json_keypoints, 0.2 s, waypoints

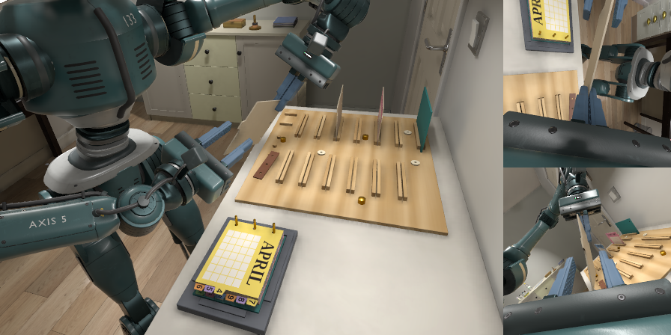R 403 35 231, 0 100 10, 89 5 -45, 39. L 401 169 242, -39 -44 -81, -89 -4 45, 1. Base. Camera 768 -346 521, -54 62 -56, 78 63 -6
{"right": {"points": [403.5, -84.8, 218.8, 377.2, 33.2, 244.0, 429.5, 35.9, 217.4]}, "left": {"points": [448.4, 221.7, 339.6, 392.0, 168.6, 247.3, 410.9, 169.5, 237.7]}, "base": [0.0, 0.0, 0.000]}

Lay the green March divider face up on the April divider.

{"right": {"points": [403.1, -84.6, 218.8, 394.0, 34.4, 235.1, 411.8, 35.3, 226.0]}, "left": {"points": [448.3, 221.6, 340.4, 392.7, 168.8, 247.5, 410.8, 169.8, 238.3]}, "base": [0.0, 0.1, 0.000]}
